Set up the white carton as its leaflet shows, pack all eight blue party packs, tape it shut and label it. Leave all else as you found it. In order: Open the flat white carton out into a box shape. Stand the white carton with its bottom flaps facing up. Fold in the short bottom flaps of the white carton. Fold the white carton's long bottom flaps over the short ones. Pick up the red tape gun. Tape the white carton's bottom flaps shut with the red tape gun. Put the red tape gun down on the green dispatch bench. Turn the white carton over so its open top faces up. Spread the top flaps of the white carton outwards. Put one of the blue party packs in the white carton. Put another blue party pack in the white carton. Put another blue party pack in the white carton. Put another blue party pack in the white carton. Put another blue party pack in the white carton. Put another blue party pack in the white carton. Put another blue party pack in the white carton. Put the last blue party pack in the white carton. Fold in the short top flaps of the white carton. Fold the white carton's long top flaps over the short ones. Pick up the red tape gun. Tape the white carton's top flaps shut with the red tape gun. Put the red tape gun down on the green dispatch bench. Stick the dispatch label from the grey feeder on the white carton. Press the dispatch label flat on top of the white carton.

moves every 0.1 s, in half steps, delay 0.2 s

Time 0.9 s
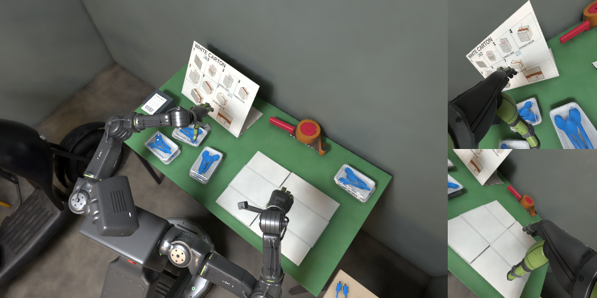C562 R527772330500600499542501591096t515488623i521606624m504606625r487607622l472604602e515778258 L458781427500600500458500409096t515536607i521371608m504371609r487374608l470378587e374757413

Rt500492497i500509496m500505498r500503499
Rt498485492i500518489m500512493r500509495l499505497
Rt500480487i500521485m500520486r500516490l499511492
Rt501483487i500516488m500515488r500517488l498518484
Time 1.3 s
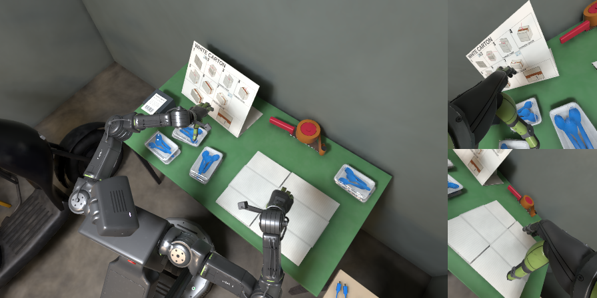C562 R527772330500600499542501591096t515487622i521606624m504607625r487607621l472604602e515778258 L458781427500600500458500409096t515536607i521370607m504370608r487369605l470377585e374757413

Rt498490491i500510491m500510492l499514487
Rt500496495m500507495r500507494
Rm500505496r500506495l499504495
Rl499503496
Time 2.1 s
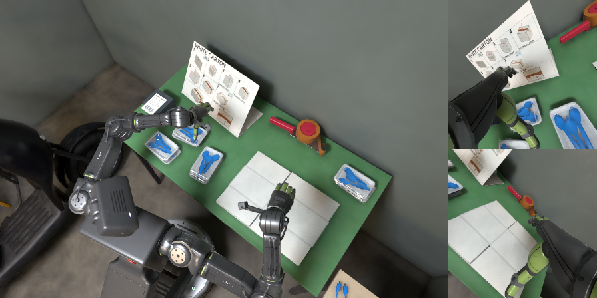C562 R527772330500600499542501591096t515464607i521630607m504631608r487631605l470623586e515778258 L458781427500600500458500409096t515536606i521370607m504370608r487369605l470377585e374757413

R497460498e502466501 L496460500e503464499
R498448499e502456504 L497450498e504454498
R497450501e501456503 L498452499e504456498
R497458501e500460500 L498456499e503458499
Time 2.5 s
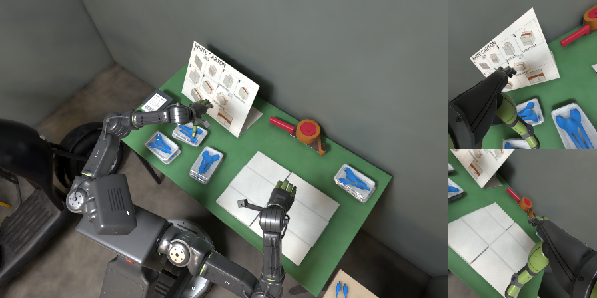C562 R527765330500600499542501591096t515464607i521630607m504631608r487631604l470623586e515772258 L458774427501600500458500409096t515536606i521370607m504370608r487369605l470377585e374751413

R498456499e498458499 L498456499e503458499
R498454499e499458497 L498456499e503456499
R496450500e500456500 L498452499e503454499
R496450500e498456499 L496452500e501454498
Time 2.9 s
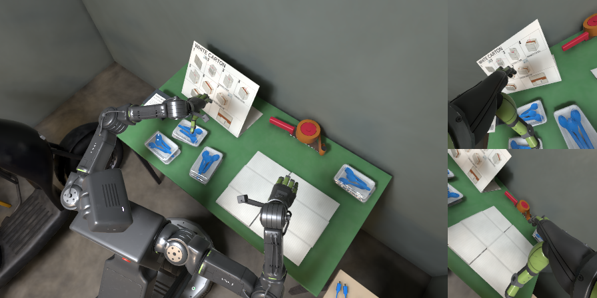C562 R527755330500600499542501591096t515464607i521630607m504631608r487631604l470623586e515763259 L458764427500600500458500409096t515536606i521370607m504370608r487369605l470377585e375742413

R497456498e499460497 L496456500e501458498
R498462499e498464499 L497462498e503464499
R498460499e499464497 L498460499e503462499
R498456499e498460499 L498458499e503458499
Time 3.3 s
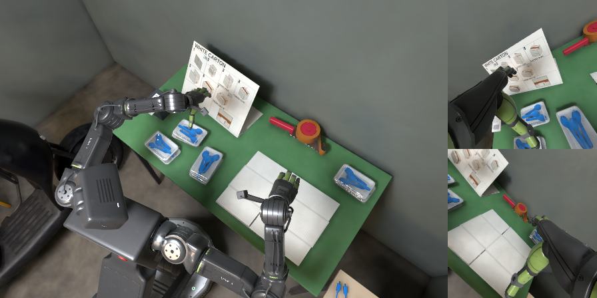C562 R527746330500600499542501591096t515464607i521630607m504631608r487631604l470623586e515753259 L458755427500600500458500409096t515536606i521370607m504370608r487369605l470377585e374732413

R496456500e499458497 L496456500e503456499
R496456500e499458497 L497454498e503458499
R497454498e500458500 L497454498e503456499
R497452498e500456500 L498454499e503454499
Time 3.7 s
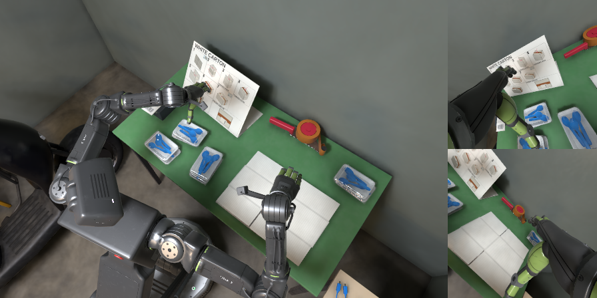C562 R527737330500600499542501591096t515464607i521630607m504631608r487631604l470623586e515744259 L458746427500600500458500409096t515536606i521370607m504370608r487369605l470377585e375723413

R497452498e499456497 L497454501e503454499
R496452500e499454497 L496452500e503454499
R497452501e499454497 L497452498e503454499
R497456498e498456496 L497456498e503456499
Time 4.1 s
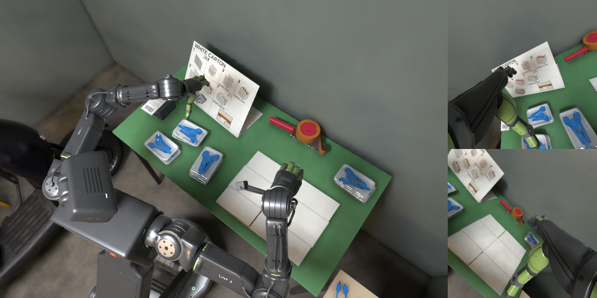C562 R527727330500600499542501591096t515464607i521630607m504631608r487631604l470623586e515735259 L458737427500600500458500409096t515536606i521370607m504370608r487369605l470377585e375714413

R497464498e495462493 L497464498e502460501
R497474498e497474494 L497474498e502472501
R498484499e498486496 Le503486499
hold
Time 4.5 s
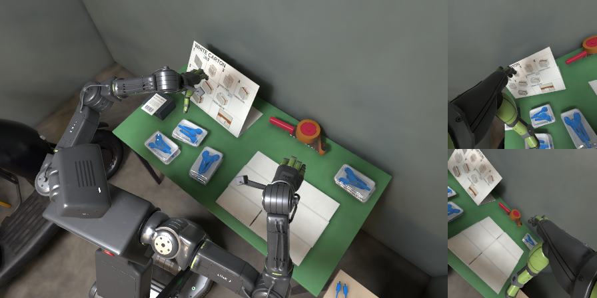C562 R527719330500600499542501591096t515464607i521630607m504631608r487631604l470623586e515725258 L458728427500600500458500409096t515536606i521370607m504370608r487369605l470377585e374704413

R497496498 L497494498
hold
hold
hold
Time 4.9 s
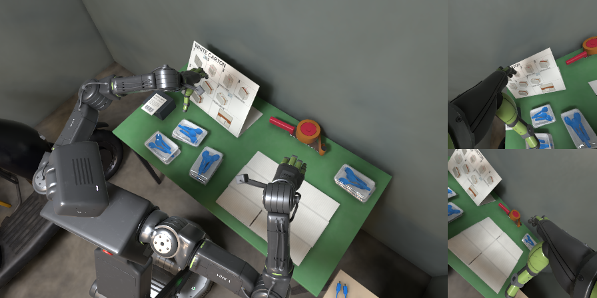C562 R527717330500600499542501591096t515464607i521630607m504631608r487631604l470623586e514723258 L458726427500600500458500409096t515536606i521370607m504370608r487369605l470377585e374703413

hold
R497498501
R499500502500502500500
R501504503500504500500
R501508503500506500500
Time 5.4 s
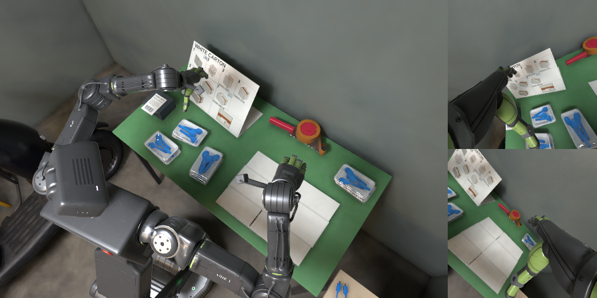C562 R527717330500600499542501591096t515464607i521630607m504631608r487631604l470623586e515723258 L458726427500600500458500409096t515536606i521370607m504370608r487369605l470377585e374703413

R502510504499508502500
R506512506501508503500e499508502
R508516507501510503500e500512504
R507518508502510501500
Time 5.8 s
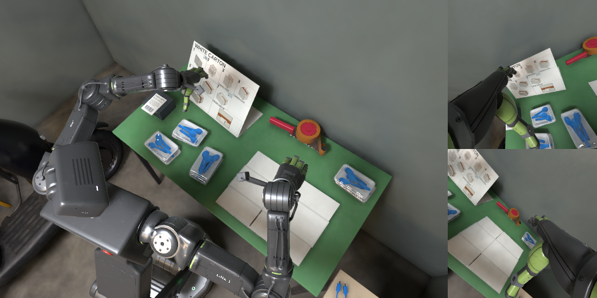C562 R528720331499600499547502588096t515464607i521630607m504631608r487631604l470623586e514724257 L458726426500600500458500409096t515536606i521370607m504370608r487369605l470377585e374703413

R507520511500512500500
R507526511499514502500 L496500500
R509528512501514503500e499512502
R511530513501514503500e501520503
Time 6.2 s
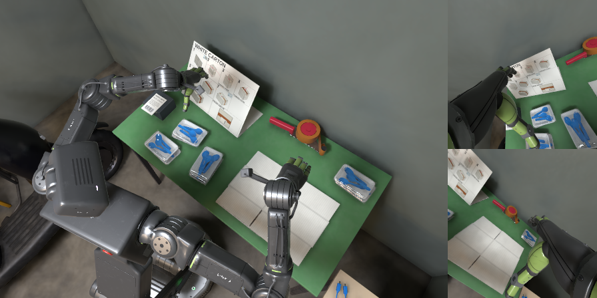C562 R531725334497600499554502584096t515464607i521630607m504631608r487631604l470623586e514726258 L458726427500600500458500409096t515536606i521370607m504370608r487369605l470377585e374702413

R510534515502514501500e500518504
R508536518502516501500e501520503
R507538520503516502500e500518504
R504540521503514502500e500520504
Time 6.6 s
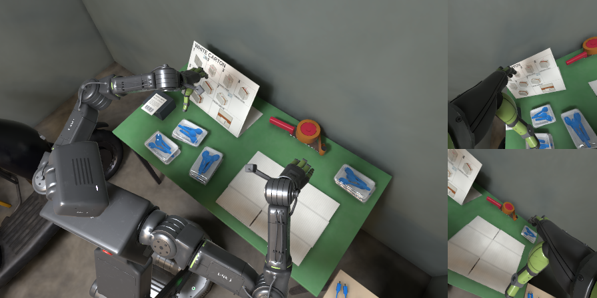C562 R534732337495600500563503578096t515464607i521630607m504631608r487631604l470623586e514729258 L458726427500600500458500409096t515536606i521370607m504370608r487369605l470377585e374702413

R502540524503514502500e500518504
R501546526503514502500e500520507
R500546528504512500500e500520504
R496548530504512500500e501522510
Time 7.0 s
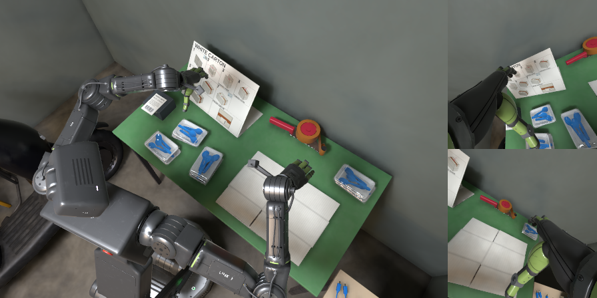C562 R535742342493600503571503570096t515464607i521630607m504631608r487631604l470623586e514733259 L458726427500600500458500409096t515536606i521370607m504370608r487369605l470377585e374703413

R494548531504512500500e501524510
R491548532505510499500e500524512
R491552532504510498500e501528519
R492552530503508495500e500532521
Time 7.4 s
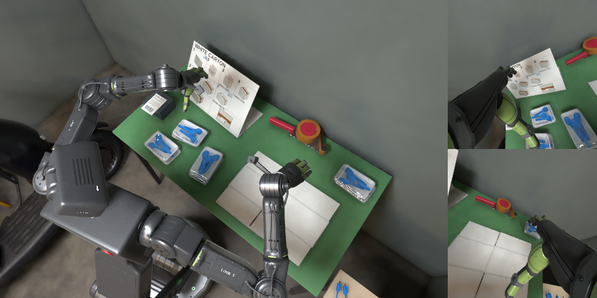C562 R535753349494600506577501564096t515464607i521630607m504631608r487631604l470623586e515737261 L458726427500600500458500409096t515536606i521370607m504370608r487369605l470377585e374703413

R491552532503506495500e501528519
R487554534502504492500e500528523
R483550537502504492500e502528524
R477546540505502491500e501528526
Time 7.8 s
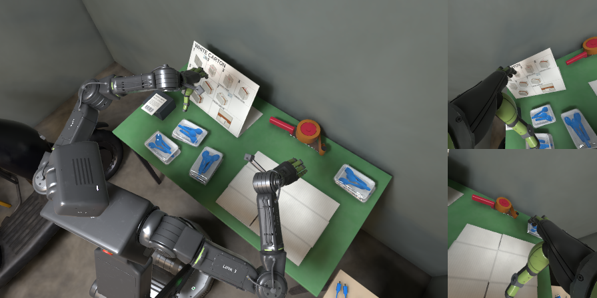C562 R534765357497600508581497559096t515464607i521630607m504631608r487631604l470623586e515742265 L458726427500600500458500409096t515536606i521370607m504370608r487369605l470377585e374703413

R470544543505498491500e502524529
R464540546506496490500e501524531
R458536547509494489500e501524531
R454532547509492489500e502520532
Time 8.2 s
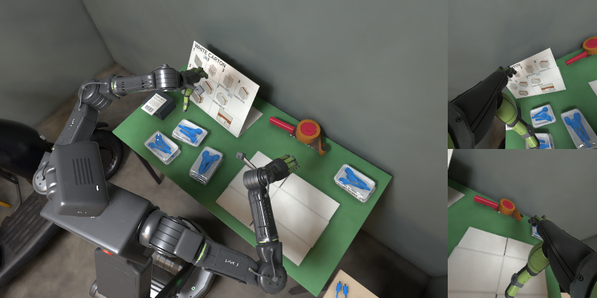C562 R530775366504599511580490559096t515464607i521630607m504631608r487631604l470623586e515748271 L458726427500600500458500409096t515536606i521370607m504370608r487369605l470377585e374703413

R451528548509490489500e503516534
R447522548511488490500e502514536
R442520547511486490500e503512534
R439516545511484490500e502510536
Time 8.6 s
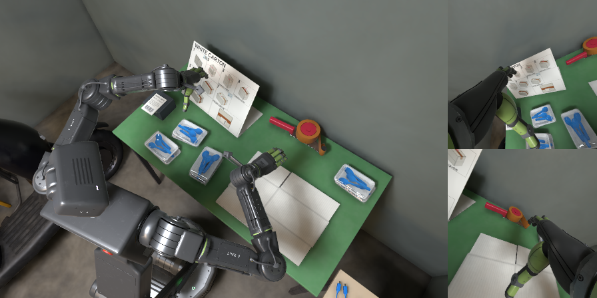C562 R521782377512598518575479562096t515464607i521630607m504631608r487631604l470623586e516752278 L458726427500600500458500409096t515536606i521370607m504370608r487369605l470377585e374703413

R435512543513482489500e502506536
R436508539513482489500e503504534
R435506536512482491500e503502534
R432504532512480491500e502498536
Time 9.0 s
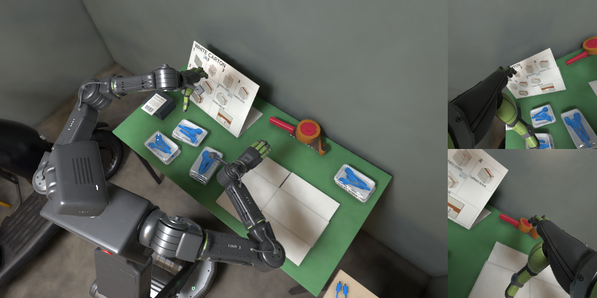C562 R508786388517594528565468569096t515464607i521630607m504631608r487631604l470623586e516755286 L458726427500600500458500409096t515536606i521370607m504370608r487369605l470377585e374702413

R433502528512480491500e503496534
R435502524512480491500e504496533
R435500520511480493500e502496532
R438500515510480492500e503492530
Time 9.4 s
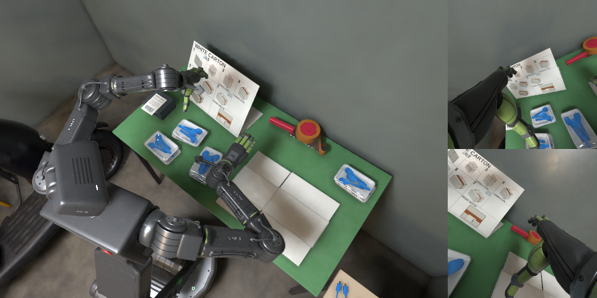C562 R495786395519590539552457573096t515464607i521630607m504631608r487631604l470623586e517755294 L458726427500600500458500409096t515536606i521370607m504370608r487369605l470377585e374702413

R442498512510480492500e502492529
R443500511508480493500e503490527
R448500506507482495500e502492524
R451498504507482495500e503490523
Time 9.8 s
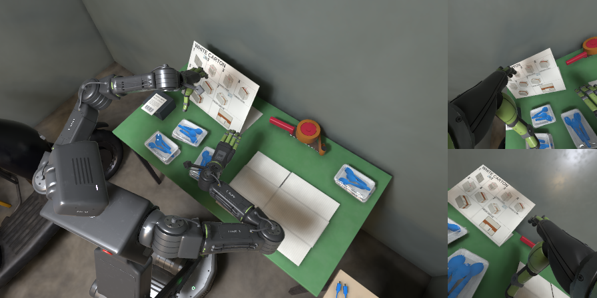C562 R482787400518585549538448577096t515464607i521630607m504631608r487631604l470623586e517754301 L458726427500600500458500409096t515536606i521370607m504370608r487369605l470377585e374702413

R455500502507484495500e503488523
R462500498507486495500e503488518
R464500498505486496500e501492514
R467500497504488498500e502492513
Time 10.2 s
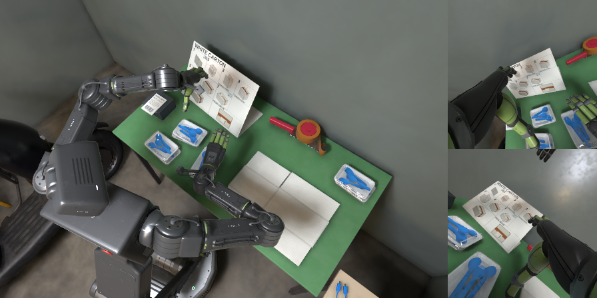C562 R472787401515582556526442577096t515464607i521630607m504631608r487631604l470623586e517752306 L458726427500600500458500409096t515536606i521370607m504370608r487369605l470377585e374702413

R473498496504490498500e502490513
R477500496502490497500e501492510
R481500496501492498500e500494507
R485498498501494498500e500494507
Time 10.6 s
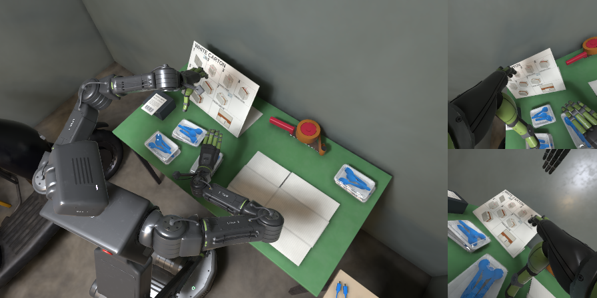C562 R466787401512579559518439577096t515464607i521630607m504631608r487631604l470623586e518750309 L458726427500600500458500409096t515536606i521370607m504370608r487369605l470377585e374702413

R489498498e500496507
hold
hold
hold
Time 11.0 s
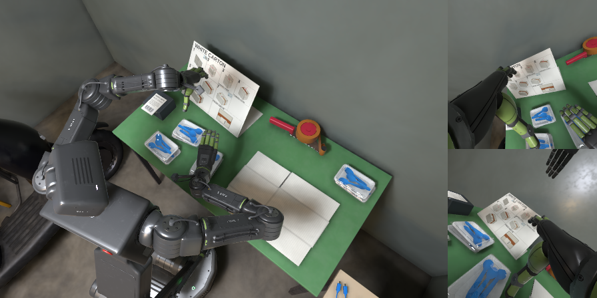C562 R463787400511579560514439578096t515464607i521630607m504631608r487631604l470623586e518749311 L458726427500600500458500409096t515536606i521370607m504370608r487369605l470377585e374702413

hold
hold
R497496498
R495494497
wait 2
R497498501
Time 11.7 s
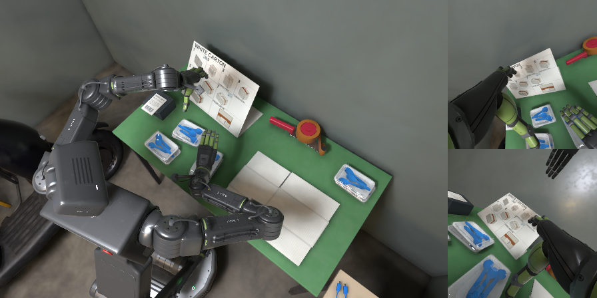C562 R463787400511579560514439578096t515464607i521630607m504631608r487631604l470623586e518749311 L458726427500600500458500409096t515536606i521370607m504370608r487369605l470377585e374702413

Lt500497503i500504504m500504503r500504504l501504505
L489512507501506498500t500490509i500513510m500512510r500513510l502511511
L477530519505514496500t500488509i500513510r500513510l502511511
L463554536507522492500t500490508i500514510m500512509r500513509l501512510
L451572548508528491500t500493504i500512508m500513508r500512508l500511508
L444584556509534489500i500512507m500512507r500512506l500513508
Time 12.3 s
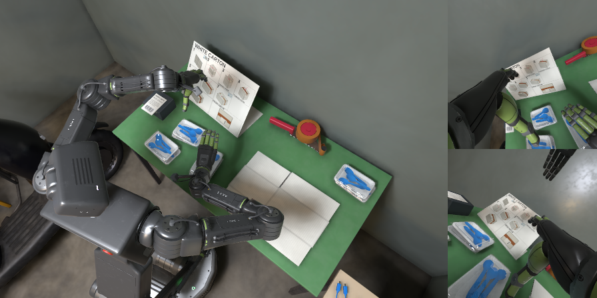C562 R463787400511579560514439578096t515464607i521630607m504631608r487631604l470623586e518749311 L456729428502600501454502411096t515528614i521380615m504379616r487379613l472386595e371705415

L443588557509538489500t500496502i500515505m500512505r500512504l501511506
L442590556509538489500t500495503i500514503m500512502r500512502e395570506
L442592556512538488500t500492504i500510501m500511500r500514501e396566495
L442592559512538488500t500492504i500512500m500512500r500512500e406562487
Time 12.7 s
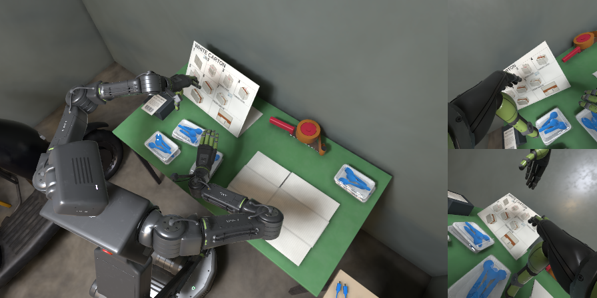C562 R463787400511579560514439578096t515464607i521630607m504631608r487631604l470623586e518749311 L446747440510599506434511426096t515521618i521395624m504393625r487394621l472400605e350721421

L442590559510536487500t500488504i500511500m500512500r500511500l500506503e422552482
L446586557509534489500t500489503i500511500m500513501r500511500l500518503
L451580552509532489500t500491501i500511500m500512500r500512500l500519503
L460562541508526491500t500487500i500511500m500512500r500512500l500514501
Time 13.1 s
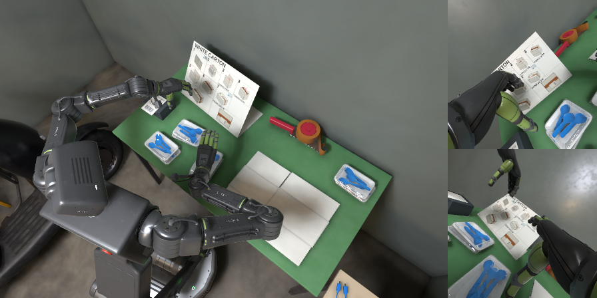C562 R463787400511579560514439578096t515464607i521630607m504631608r487631604l470623586e518749311 L434767453520597510418522448087t515512623i521411626m504408625r488409622l473404606e330733419

L471540529508518493500t500489500i500511500m500512500r500511500l500504500
L484520516506510497500t500489500i500505500m500505500r500505500l500503500
Lt500489500i500504500m500505500r500504500
Lt500489500
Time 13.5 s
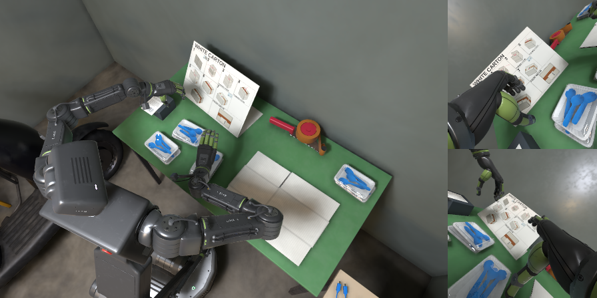C562 R463787400511579560514439578096t515464607i521630607m504631608r487631604l470623586e518749311 L426781463529595511411531467055t515495625i521426626m504425625r488425622l473423610e323741415

L502496497t500488500l500501500
Lt500494499i500504499m500503499
Lt500498500i501500500m500501500
L499496497t500494499i500503499m500502499
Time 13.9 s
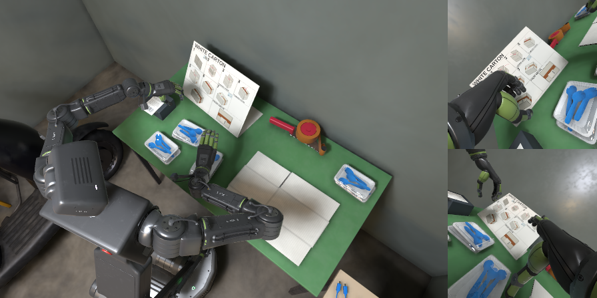C562 R463787400511579560514439578096t515464607i521630607m504631608r487631604l470623586e518749311 L425782464529595511411531467041t515484625i521428626m504428625r488427622l472425609e323741415

L499496495500502500500t501485497i500506498m500503499
R499498497 L499496495t500498500i499500500m500499500
Li500496501
hold
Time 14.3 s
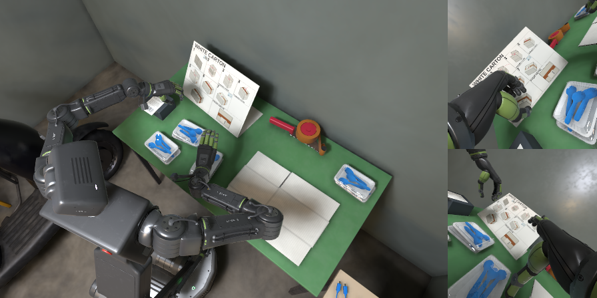C562 R463787400511579560514439578096t515464607i521630607m504631608r487631604l470623586e518749311 L425782463529595511411531468030t515476624i521432624m504430624r488427622l472425609e323741415

hold
B500499499
B498492495
B495483490
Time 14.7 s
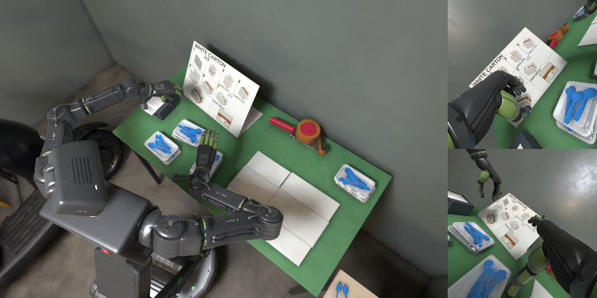C562 R463787400511579560514439578096t515464607i521630607m504631608r487631604l470623586e518749311 L425781463529595511410531468035t515478624i521428625m504428625r488427622l472425609e323741415

B492472484
B490463478
B487454472
B485448468
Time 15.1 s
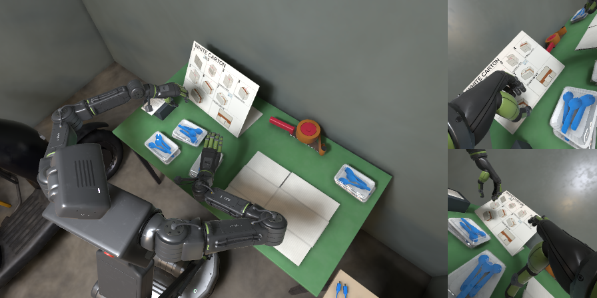C562 R470787395513579560516439578096t515464607i521630607m504631608r487631604l470623586e523749302 L434782459530595510410531470035t515478624i521428625m504428625r488427622l472425609e331741413

B483443466
B482440464
B482439463
B482439462
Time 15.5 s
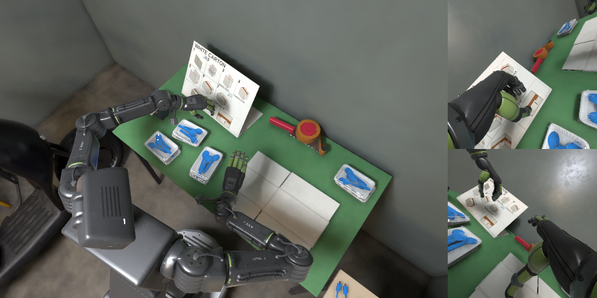C562 R495787371518579558524439576096t515464607i521630607m504631608r487631604l470623586e539749275 L465781438530595507407531479035t515478624i521428625m504428625r488427622l472425609e358741403

B482440463
B483444466
B485449469
B488456473
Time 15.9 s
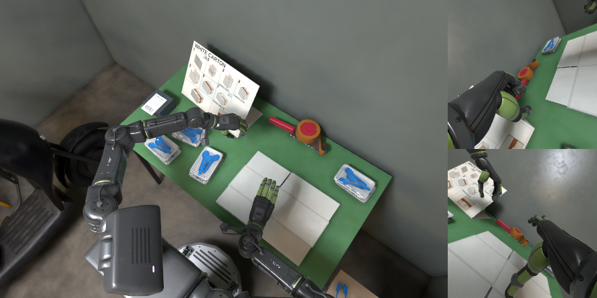C562 R522787340525579556532439572096t515464607i521630607m504631608r487631604l470623586e554749241 L499781410531595504406531490035t515478624i521428625m504428625r488427622l472425609e389741387

B490464478
B493473484
B496483490
hold
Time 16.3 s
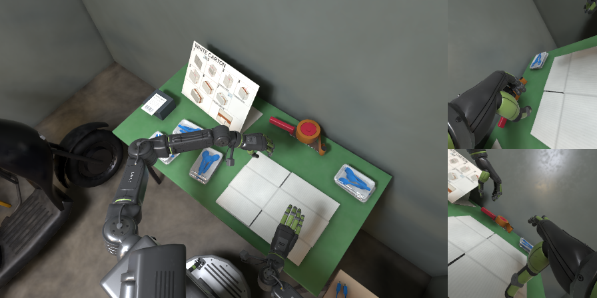C562 R539787315529579554538439569096t515464607i521630607m504631608r487631604l470623586e563749214 L523781387531595501405531498035t515478624i521428625m504428625r488427622l472425609e410741374

hold
hold
hold
L502496492500500500500
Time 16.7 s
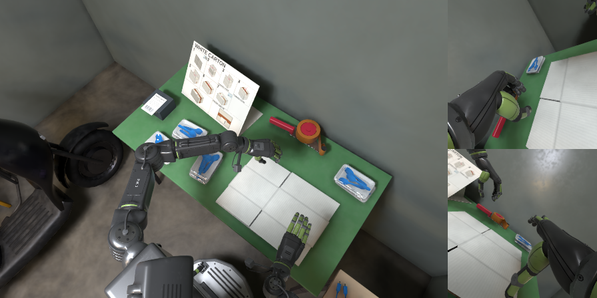C562 R542787311530579553539439569096t515464607i521630607m504631608r487631604l470623586e565749209 L527781382531595501405531499035t515478624i521428625m504428625r488427622l472425609e415741370

hold
hold
hold
hold
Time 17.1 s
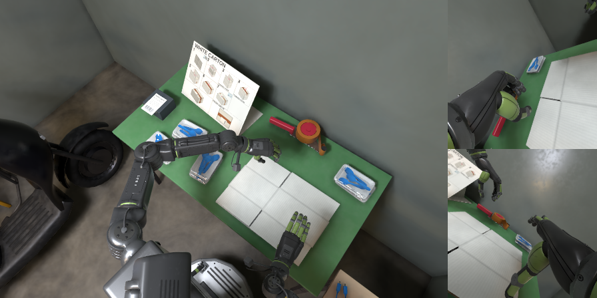C562 R542787311530579553539439569096t515464607i521630607m504631608r487631604l470623586e565749208 L527782382531595500405531499035t515478624i521428625m504428625r488427622l472425609e415741371

R481510501t500504504i500493506m500494506r500494505l502494507 L509512489
R465522500t500512509i500487510m500488510r500488510l502489511 L521528475
R446538501t500512509i500486510m500488510r500488510l502488511 L534548462
R432550505t500509507i500486509m500487509r500488509l501488509 L543560454
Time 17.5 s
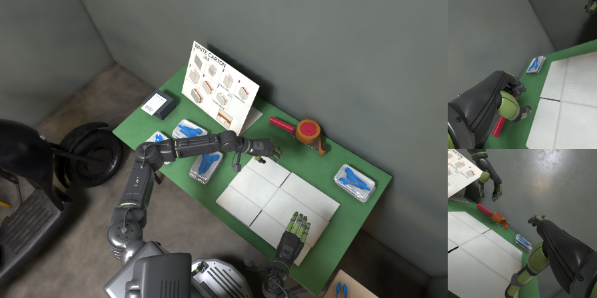C562 R541788311530579553539439569096t515465607i521629608m504630609r487630605l470622587e564750209 L528782382531595500405531499035t515478624i521428625m504428625r488427622l472425609e416742370

R421560505t500505504i500488508m500487508r500488508l500489508e465568552 L550570446500502500500
R416562504t500504502i500489506m500487506r500487507l500488507e457568554 L551574444
R419558504501502498500t500504502i500488505m500487504r500487504l500490505e454566547 L545574450
R428550504t500505503i500487503m500488502r500487502l500491504e454556538 L537568461
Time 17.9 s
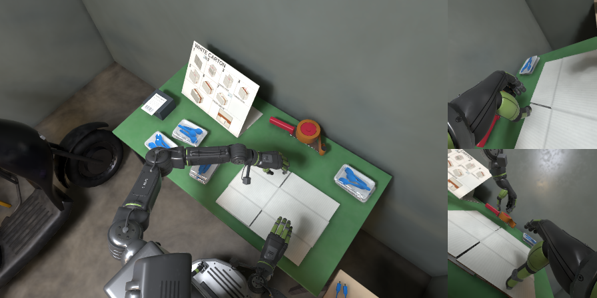C562 R527798312530579553539439569096t515477617i521612621m504614621r487615617l473604602e559762217 L537795372531595500405531499035t515478624i521428625m504428625r488427622l472425609e425748367

R445538503t500507504i500492501m500488500r500487500l500491503 L519564476
R462526501t500508504i500488500m500488500r500488500l500490502 L506556490
R481512501t500512504i500489500m500488500r500488500l500484501 L499546497
Rt500512503i500489500m500488501r500487500l500487500 L498536499
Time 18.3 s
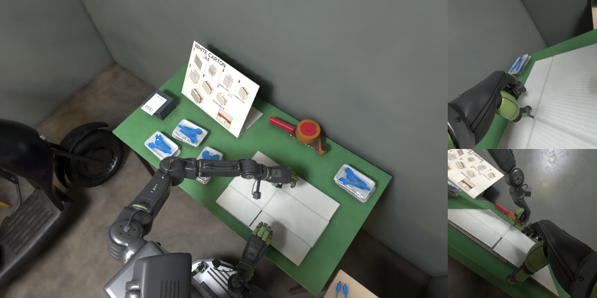C562 R512810313531579553539438568096t515483621i521597626m504598625r487598622l472592608e549774226 L545811364531595499405531499035t515478624i521428625m504428625r488427622l472425609e434756361

Ri500488500m500488500r500488500l500495500 L499530497
Rt500512500i500489500m500488500r500488500l500496500 L498526499
R501500498t500510500i500488500m500489500r500493500 L497528498
Rt500509500i500495500m500495500r500495500 Lt499502501
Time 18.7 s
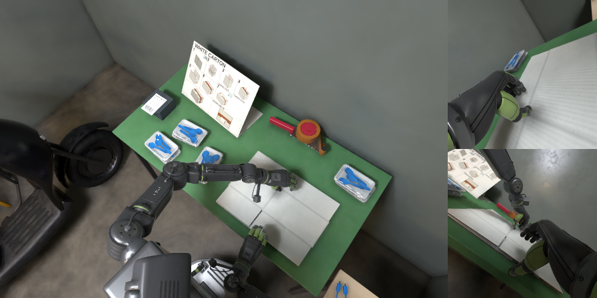C562 R510811313531579553539438568072t515496625i521584626m504583626r487582621l472577609e548776227 L546818364532595500405532499035t515478624i521428625m504428625r488427622l472425609e436759359

R503500502t500510500i500495500m500496500r500496500
Rt500510500i500498500 Lt499504502
Rt500510500
Rt500502500 Lt498505502
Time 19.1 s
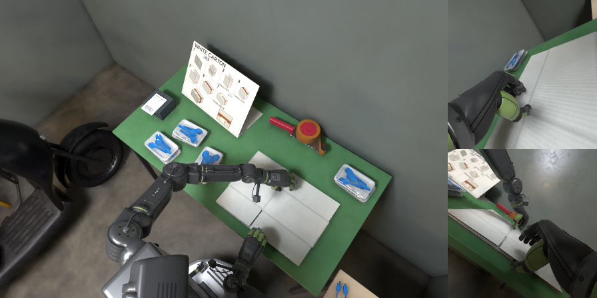C562 R510811313531579553539438568051t515508625i521574626m504574625r487574621l472574609e548776227 L545818364531595500405531499033t516476623i521428625m504428625r488427622l472425609e436759359

R503500502t501508499i500496499m500498499
R506502501t500506500i500500499m500500499 Lt498506502
R508502502t501510498i500496499m500498499
Rt501515497i500494499m500497499 Lt497507501
